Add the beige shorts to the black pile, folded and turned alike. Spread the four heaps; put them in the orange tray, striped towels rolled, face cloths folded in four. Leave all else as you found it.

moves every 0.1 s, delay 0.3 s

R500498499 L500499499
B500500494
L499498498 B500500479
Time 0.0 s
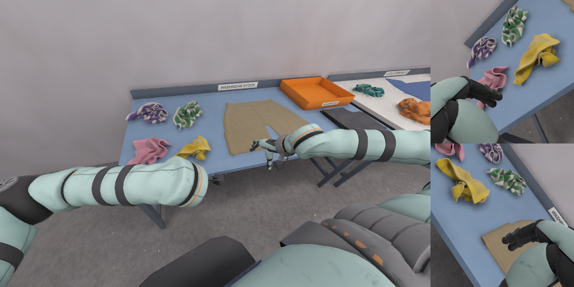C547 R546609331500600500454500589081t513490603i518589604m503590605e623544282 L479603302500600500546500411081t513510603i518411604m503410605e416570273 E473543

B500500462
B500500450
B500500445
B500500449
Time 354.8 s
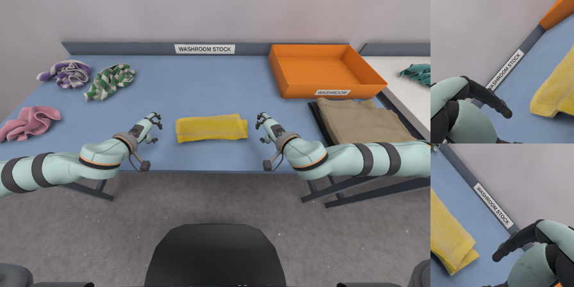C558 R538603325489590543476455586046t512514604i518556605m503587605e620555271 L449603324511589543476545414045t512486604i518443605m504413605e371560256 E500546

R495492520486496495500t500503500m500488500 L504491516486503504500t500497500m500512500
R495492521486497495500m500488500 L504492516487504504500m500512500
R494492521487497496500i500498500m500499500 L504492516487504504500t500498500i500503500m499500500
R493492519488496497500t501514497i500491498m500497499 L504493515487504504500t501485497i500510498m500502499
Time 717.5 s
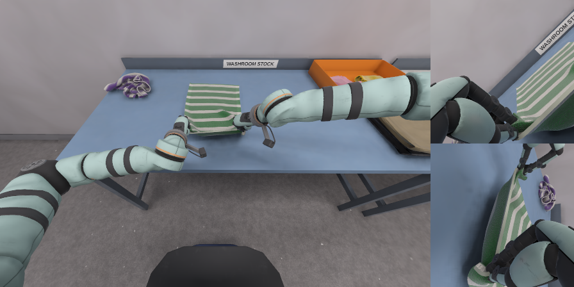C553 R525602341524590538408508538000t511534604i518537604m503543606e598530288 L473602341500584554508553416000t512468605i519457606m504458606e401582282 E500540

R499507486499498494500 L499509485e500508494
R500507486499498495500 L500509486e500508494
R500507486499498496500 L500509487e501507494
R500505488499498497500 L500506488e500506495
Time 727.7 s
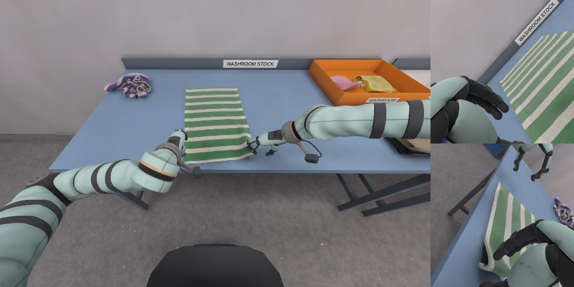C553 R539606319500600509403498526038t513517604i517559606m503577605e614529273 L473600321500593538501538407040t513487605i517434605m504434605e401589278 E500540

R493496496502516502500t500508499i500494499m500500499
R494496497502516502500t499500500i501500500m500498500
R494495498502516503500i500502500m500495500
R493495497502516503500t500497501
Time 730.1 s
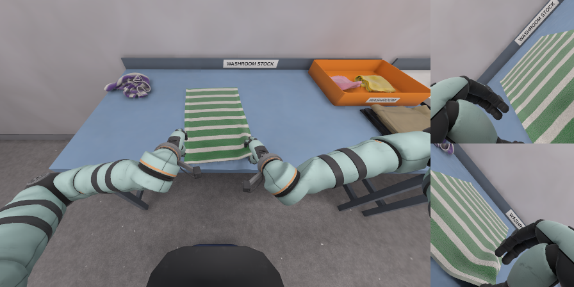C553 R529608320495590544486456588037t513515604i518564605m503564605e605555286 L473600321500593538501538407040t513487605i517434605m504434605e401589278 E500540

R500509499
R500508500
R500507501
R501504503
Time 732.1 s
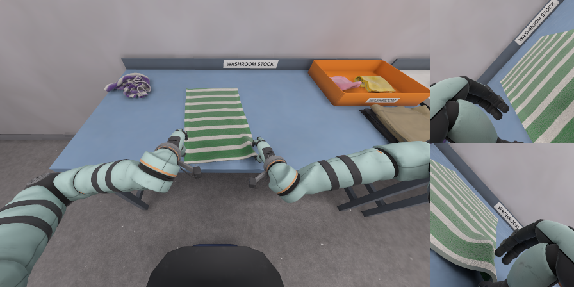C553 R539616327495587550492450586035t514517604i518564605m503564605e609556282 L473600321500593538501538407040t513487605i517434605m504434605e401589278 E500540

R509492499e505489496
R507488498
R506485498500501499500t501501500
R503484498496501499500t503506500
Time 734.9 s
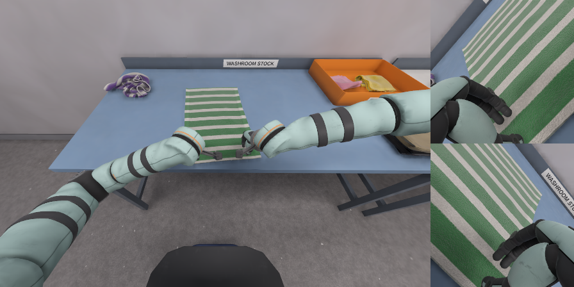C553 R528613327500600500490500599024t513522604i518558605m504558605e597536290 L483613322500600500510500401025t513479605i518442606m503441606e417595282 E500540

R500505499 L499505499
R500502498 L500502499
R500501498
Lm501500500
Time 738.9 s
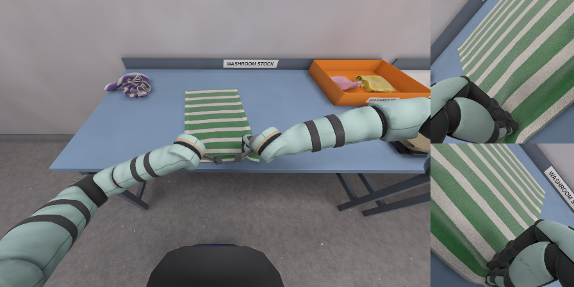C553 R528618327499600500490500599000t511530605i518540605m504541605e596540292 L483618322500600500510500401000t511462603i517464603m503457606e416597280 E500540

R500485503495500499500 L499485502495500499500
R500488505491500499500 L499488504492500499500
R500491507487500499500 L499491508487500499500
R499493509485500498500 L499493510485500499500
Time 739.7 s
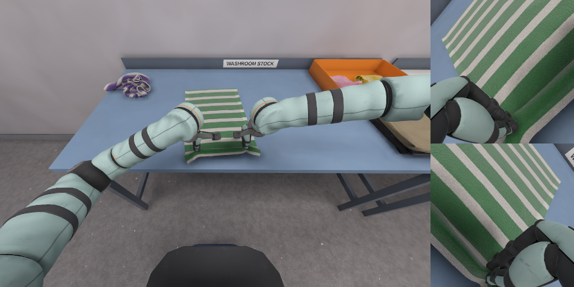C553 R528611331503597475491525596000t511530605i518540605m504541605e593532292 L482611326502597475510475404000t511461603i517464603m503457606e419589287 E500540

R499499509487500498500 L499499508487500498500
R499501508487500499500 L499501509487500499500
R499501508487500499500 L498501509487500499500
R499501509487500498500 L498501508487500499500
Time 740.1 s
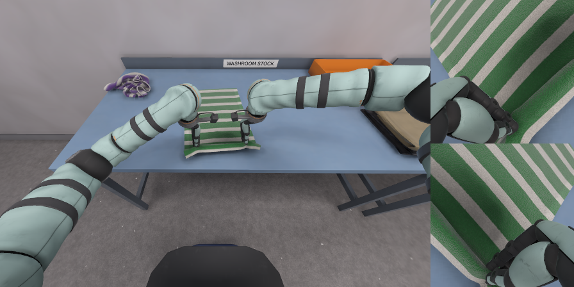C553 R527609335505589454491546588000t511530605i518540605m504540605e587533294 L482609330505589454509454412000t511461603i517464603m503457606e421582291 E500540

R500502508487499498500 L499501508487500499500e517494505
R500503507489500499500 L499503508489500499500
R499505507491500499500 L499505507491499499500
R499506506492500499500 L498506506491499499500
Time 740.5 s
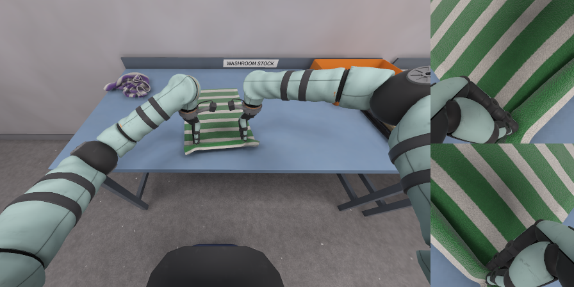C553 R527610338507577436493564576000t511531605i518540605m504540604e579537298 L482610333506577437508436423000t511461603i517464603m503457606e425578294 E500540

R500505505493500499500 L498505505492500499500
R500503502495500499500 L499503502
L500500499499500500500
L499498498500500500500
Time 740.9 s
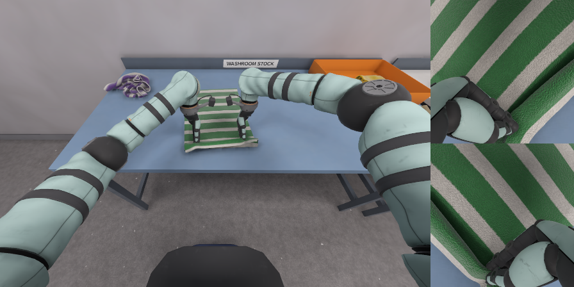C553 R527612341507566426493575566000t511531605i518540605m504540604e569544301 L481612337508566425507425434000t511461603i517464603m503457606e432576296 E500540

hold
hold
hold
R501497496506500501500 L500497496506500501500
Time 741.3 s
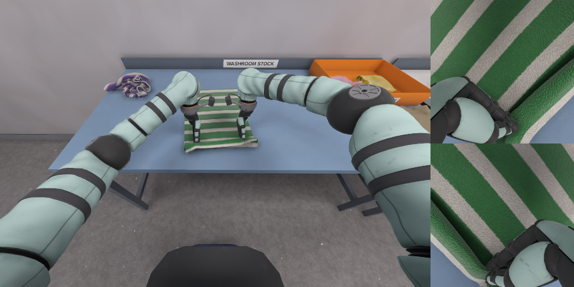C553 R527613342508564424494577564000t511531605i518540605m504540604e566546301 L481613337508564424507423436000t511461603i517464603m503457606e434576296 E500540

R501495492512500501500 L500495492512500501500
R501494490515500501500e524482494 L500494489514500501500
R502495490515500502500e521483494 L500494489514500501500
R502495490514500502500e520487493 L500495491514500502500
R501495491514500502500e518489493 L501496491513500502500
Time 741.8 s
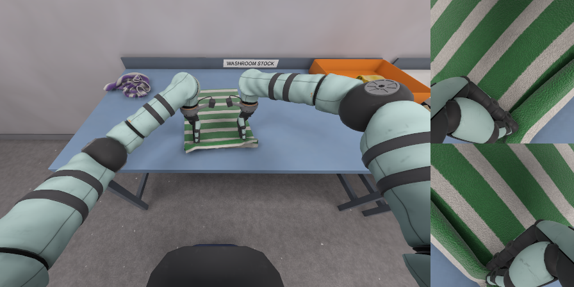C553 R527613340507571430493571570000t511531605i518540605m504540604e572542300 L481613336507571430507430429000t511461603i517464603m503457606e430577295 E500540

R501496491514500502500 L501496491513500501500
R501497490514500501500 L500497491514500501500e493513492
R501498490514500501500 L500499490514500502500e495515491
R501501490514500502500 L500501490513500502500
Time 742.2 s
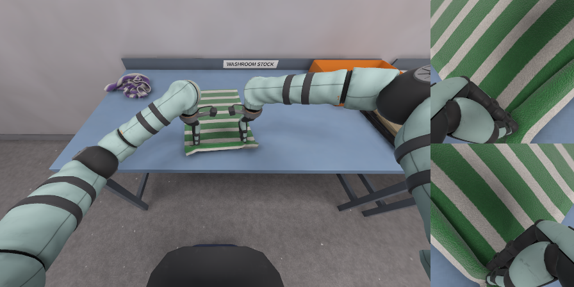C553 R527612338506585447492553584000t511531605i518540605m504540605e581535297 L482612333505585447509447416000t511461603i517464603m503457606e424582292 E500540

R501502490514500502500 L501502491513500501500
R501503490513500501500 L501503491514500501500
R501503490513500501500 L500503490514500502500
R501503490514500501500 L500503490513500502500
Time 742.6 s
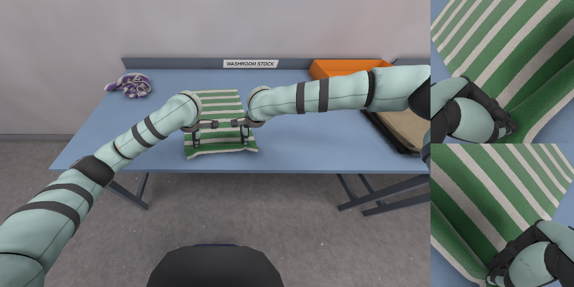C553 R527612335504594467491533594000t511531605i518540605m504540605e588531294 L482612330503594467510467406000t511461603i517464603m503456606e420587288 E500540

R501503490514500502500 L501503490513500501500
R501503491513499502500 L501503490513500501500
R501501494508500501500 L501501493508500501500
hold
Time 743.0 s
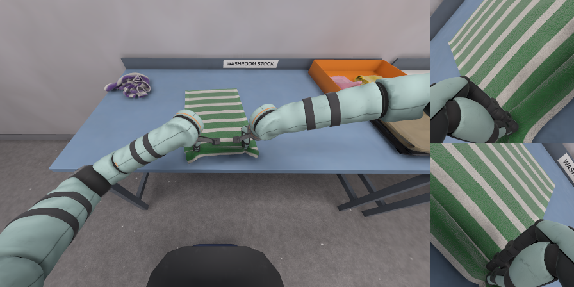C553 R528614331502599488490513599000t511531605i518540605m504540605e592532292 L482614327501599488510488401000t511461603i517464603m503457606e418592284 E500540

hold
hold
B499500500
B490498500
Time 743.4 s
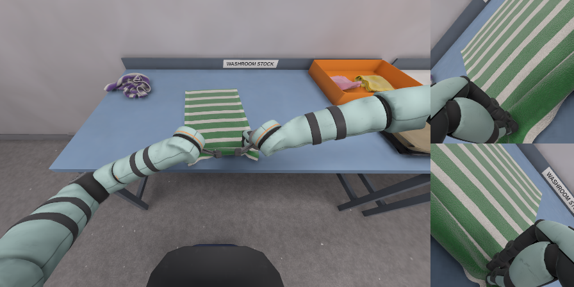C553 R528615330500600500490500600000t511531605i518540605m504540605e594534292 L482615325500600500510500401000t511461603i517464603m503457606e417595282 E500540

B476496499
B463494499
B457493499
B459493499
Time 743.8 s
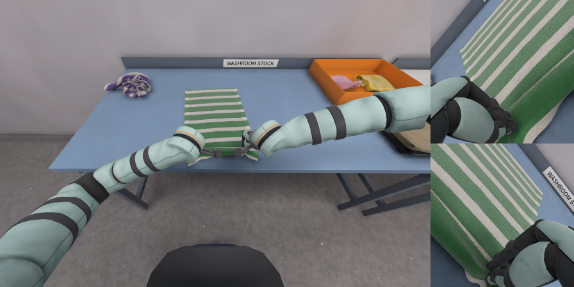C553 R528616329500600499490501600000t511531605i518540605m504540605e594534290 L483615324500600499510499401000t511461603i517464603m503457606e417595280 E500540

L499500501 B470495499
B486498500
hold
hold
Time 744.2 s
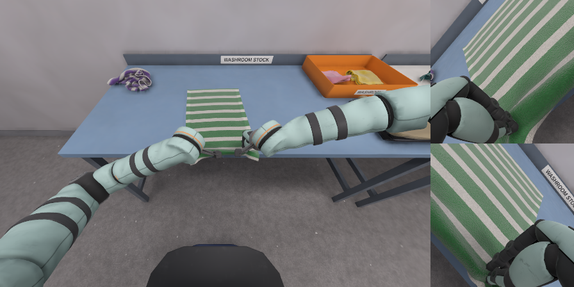C553 R528614330500600501490499600000t511531605i518540605m504540605e594534293 L482614325500600501510501401000t511461603i517464603m503457606e417596283 E500540

hold
hold
hold
hold
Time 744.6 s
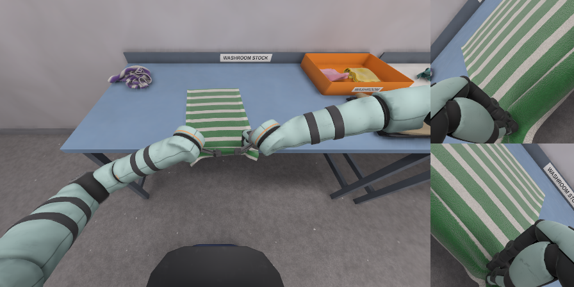C553 R528616330500600499490501600000t511531605i518540605m504540605e594535291 L482616325500600499510499401000t511461603i517464603m503457606e417595281 E500540

hold
hold
hold
hold
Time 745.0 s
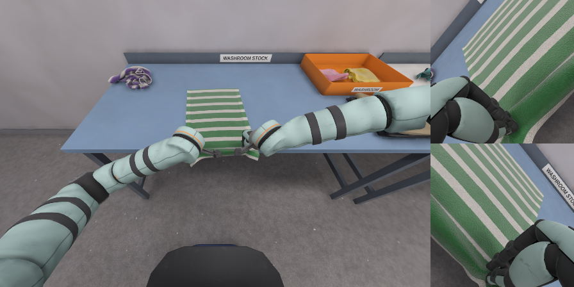C553 R528615330500600500490500600000t511531605i518540605m504540605e594534292 L482615325500600500510500401000t511461603i517464603m503457606e417595282 E500540

hold
hold
R499493501497500500500 L499493501497500500500
R499486503494499499500 L499486503494500499500
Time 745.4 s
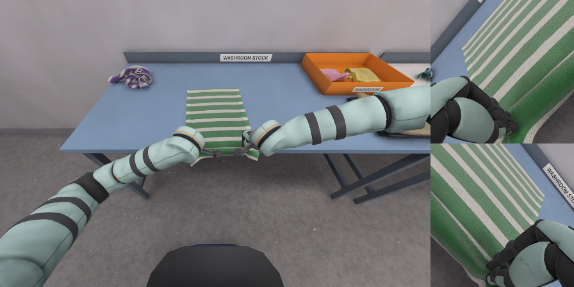C553 R528615329500600500490500600000t511531605i518540605m504540605e594534291 L482615325500600500510500401000t511461603i517464603m503457606e417595281 E500540

R500483504494499499500 L499484504494500499500
R499484505494500499500 L499485504493500499500
R499488508491500499500 L498488507491500499500
R499492510487500499500 L498491510488500499500
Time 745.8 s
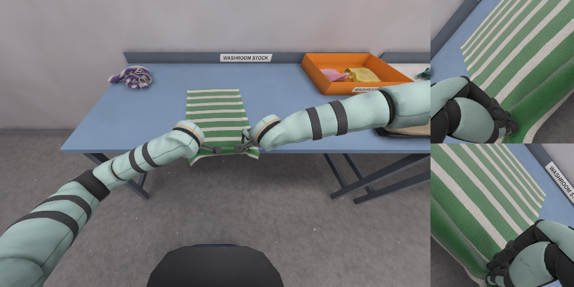C553 R528613330500600495490505599000t511531605i518540605m504540605e594532291 L482612325501600495510495401000t511461603i517464603m503457606e417593283 E500540

R499493512487500498500 L498492512487500499500
R499493513487500498500 L498493512487500499500
R499493512487500499500 L498493512487500499500
R499493511487500499500 L498493512487500498500
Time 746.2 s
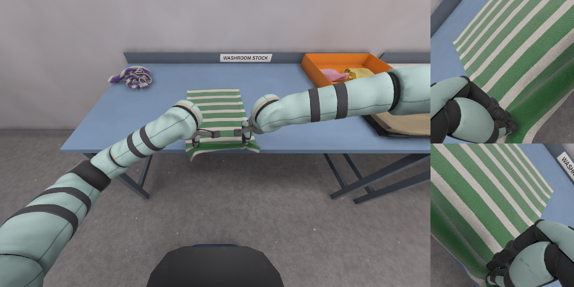C553 R527608333502598481490519598000t511531605i518540605m504540605e591528292 L482608329502598481510481402000t511461603i517464603m503456606e419588288 E500540

R499497511487500499500 L499496511487500498500
R499501510488500498500 L498501510488500499500e514496505
R499503510489500498500 L498504510489500499500
R499504509489500499500 L499504509489500499500
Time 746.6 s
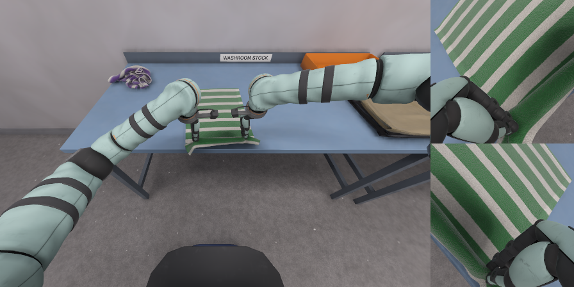C553 R527605339504592461491539592000t511531605i518540605m504540605e585528294 L481605334504592461510461408000t511461603i517464603m503456606e422581292 E500540

R499504509489500499500 L498503509489500499500
R499504510489500499500 L498503510489500499500
R499506509490500499500 L498506510490500499500
R499508509491500499500 L498509509491500499500
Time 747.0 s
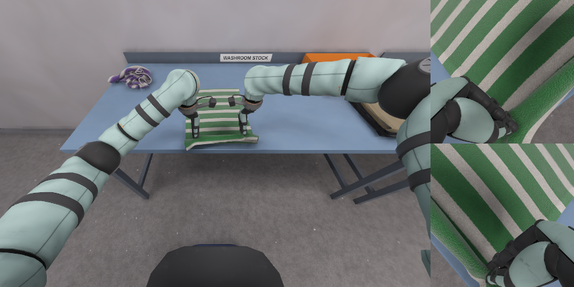C553 R527607343506583444492556583000t511531605i518540605m504540605e577534298 L481607338506583444509444418000t511461603i517465603m503456606e428578294 E500540

R499509509492500498500 L499509508492500499500
R499508507492499499500 L499509506493500499500
R500505502 L498505502496500500500
R500501498499500499500 L499500499
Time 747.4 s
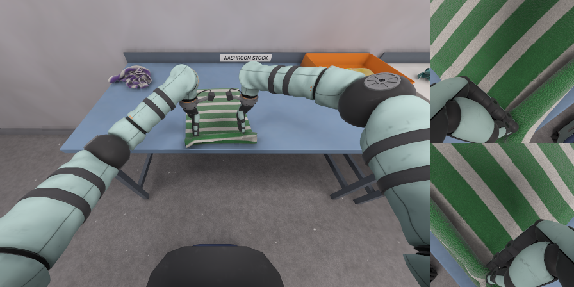C553 R526610347507572431492569572000t511531605i518540605m504540605e566542301 L480610343507572431507431428000t511461603i517465603m503456606e435575297 E500540

hold
hold
R501498498 Li497520487
hold
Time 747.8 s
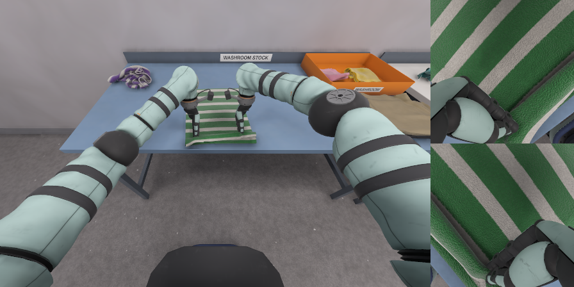C553 R526612349508567426493575566000t511531605i518540605m504541605e558548302 L480612344508567426507425434000t511461603i517465603m503456606e440573297 E500540

hold
R502498497 L499498497
hold
hold
R500498498
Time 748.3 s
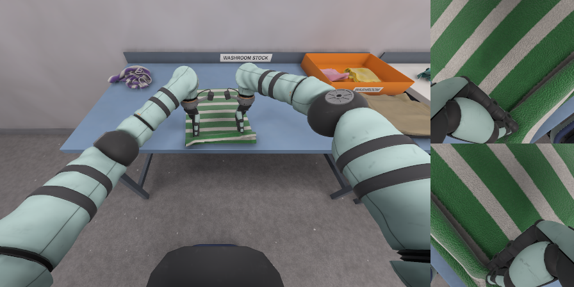C553 R526612350508567426493574566000t511531605i518540605m504541605e558548302 L480612345508567426507426433000t511461603i517464603m503456606e440573297 E500540

hold
hold
Rt507538478i496477485m501489493 Lt507469480i497518488m501515491
Rt504522489i498491494m500500497 Lt504485492i499504497m501504496
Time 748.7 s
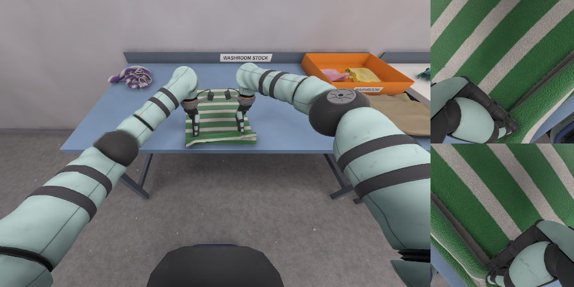C553 R526612349508567426493574567000t511531605i518540605m504541605e558548302 L480612344507567426507426433000t511461603i517464603m503456607e440573297 E500540

Rt502498498i500511501m500513500 Lt502511501i501484503m500488499
Rt501485500i500519502m500517501 Lt502523502i502475502m500484499
Rt502482500i498521500m501518501 Li501478502m500486500
Rt501483501i498518499m500514501 Li500484501m500489500
Rt500493500i499507499m500507500 Li499493500
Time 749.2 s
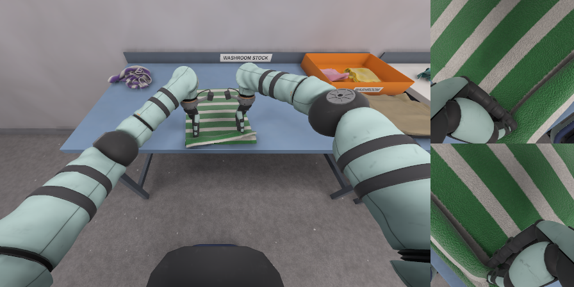C553 R526612349508567426493574566002t511532603i519545605m503547604e558548302 L480612344507567426507426433000t509461602i517459604m504452605e440573297 E500540

Rt500499500m500502500 Lm500497500
hold
hold
hold
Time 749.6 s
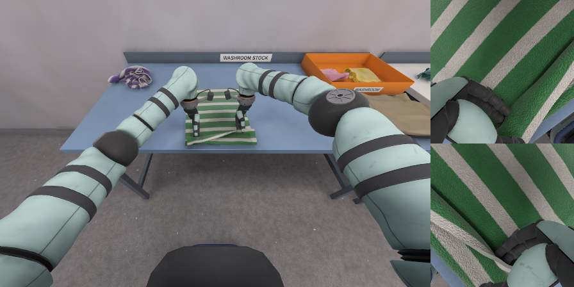C553 R526612349508567426493574566036t513515604i517564605m503563605e558548302 L480612344507567426507426433032t513483605i518438606m504438605e440573297 E500540

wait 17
R500498497
hold
L500497497
hold
hold
R500497500503500501500 L499497501503500500500
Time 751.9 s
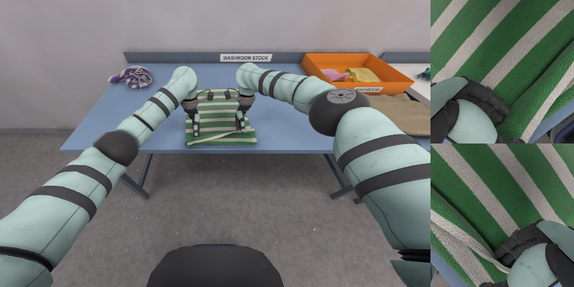C553 R526612349508567426493574566034t513516604i517563605m504563605e558548302 L480612344507567426507426433033t513484605i517438605m504438605e440573297 E500540

R500495504506500501500 L499495504505500500500
R500494505506500500500e502503500 L499494505506500501500
R499495505506500501500 L499494505506500501500
R499495505506500501500 L499495505506500501500
